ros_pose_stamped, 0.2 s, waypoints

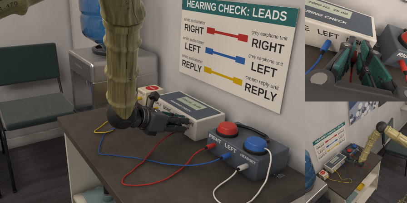R 919 -291 60, 86 -36 -37, -38 -92 -1, 13. Camera 113 -747 516, 76 53 -38, 58 -81 1
pose: {position: {x: 0.9193, y: -0.2906, z: 0.0605}, orientation: {x: 0.810, y: -0.164, z: 0.552, w: 0.108}}
gripper: {position: 0.0131}

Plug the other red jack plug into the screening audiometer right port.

pose: {position: {x: 0.9352, y: -0.2986, z: 0.0609}, orientation: {x: 0.805, y: -0.163, z: 0.560, w: 0.109}}
gripper: {position: 0.0003}
